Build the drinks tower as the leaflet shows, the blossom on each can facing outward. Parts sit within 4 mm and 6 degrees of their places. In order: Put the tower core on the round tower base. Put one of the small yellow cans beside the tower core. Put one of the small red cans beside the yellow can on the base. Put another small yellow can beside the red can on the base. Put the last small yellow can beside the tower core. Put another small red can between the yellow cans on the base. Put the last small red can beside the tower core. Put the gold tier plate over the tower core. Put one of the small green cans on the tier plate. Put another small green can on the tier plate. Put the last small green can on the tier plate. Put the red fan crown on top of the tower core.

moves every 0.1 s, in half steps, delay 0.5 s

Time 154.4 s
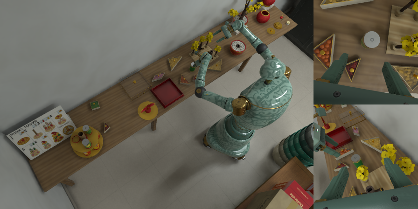C565 R645909599420555476471500596070e742903569 L611942552487594532585494552068e604910467

hold
hold
L486512514500500500503
L472528530
L463540539
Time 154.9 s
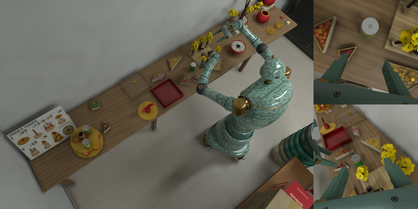C565 R645909599420555476471500596070e742903569 L622943550478594526575500566068e606907471

L459544542502500502500
L468540533
L479532521
L489518510
hold
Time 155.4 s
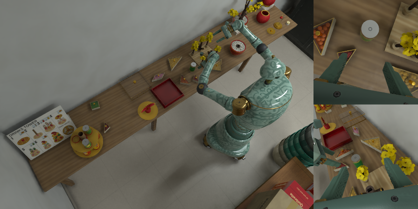C565 R645909599420555476471500596070e742903569 L619946553477594525574500567071e607908473

hold
hold
hold
L488520514
L476542528
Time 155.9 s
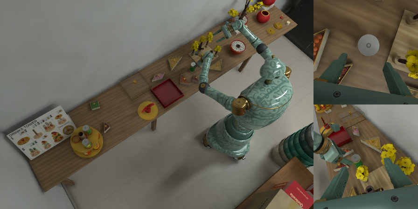C565 R645909599420555476471500596070e742903569 L612956561477594525574500567071e612911476

L472556530498500500500
L475558526
L484548516
L491534509
L497518505
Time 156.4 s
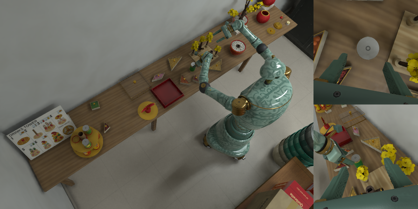C565 R645909599420555476471500596070e742903569 L610959563477594526574500567071e613911477

hold
hold
L500500498500500500478
hold
hold
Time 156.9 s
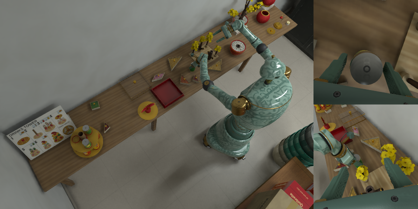C565 R645909599420555476471500596070e742903569 L606971569477594525574500567071e621913483

hold
hold
L500498500500500500495
hold
hold
